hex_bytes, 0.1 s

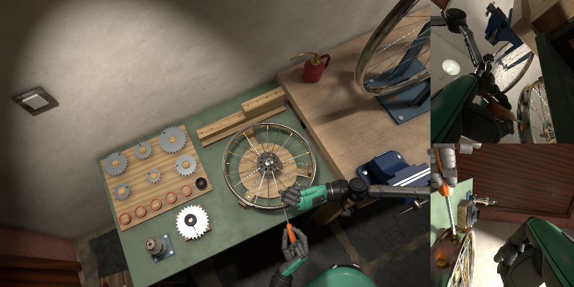R 102 1033 264, -76 42 50, -64 -31 -71, 0, tips 21 44 80, 18 48 124, 6 44 75, -10 40 66, -23 39 60. L 127 1125 152, -20 -20 96, -94 30 -14, 11, tips 16 -32 124, 24 -59 125, 7 -58 125, -10 -43 56, -22 -42 50. Base. Camera 1181, -10 91 39, 99 11 0

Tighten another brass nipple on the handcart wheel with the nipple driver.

800800800800800800FFF8008008008008008008008008008008008008008008008008008007F981DA87FFF800800800800800800800800800800800800800800800800800800
